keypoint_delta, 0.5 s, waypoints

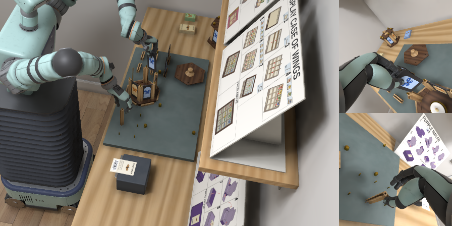R -82 1245 1086, 0 100 0, 87 0 -49, 28, tips 13 19 105, 20 59 105, 5 60 105. L 26 1166 1321, 9 99 -6, -64 2 -76, 0, tips 13 -32 104, 20 -45 105, 6 -45 105. Base. Camera 2199, 7 76 65, 100 -9 0

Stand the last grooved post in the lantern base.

R500500500496500502504500497t500499500i500500500m500501501 L497513502500500499500500499t500497499i499501499m500501499 B500500500
